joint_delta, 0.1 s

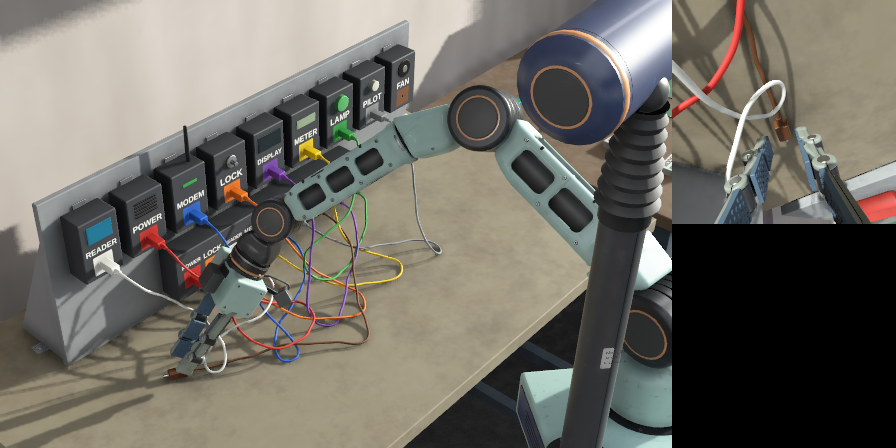R joints -36 57 37 82 -8 23 -45, 300 651 43, -12 56 -82, -97 -23 -1, 32. Torso joints 369. Base. Camera -996 556 1209, 81 -9 -58, -11 -99 0

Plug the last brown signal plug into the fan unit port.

R498503498498499498501500
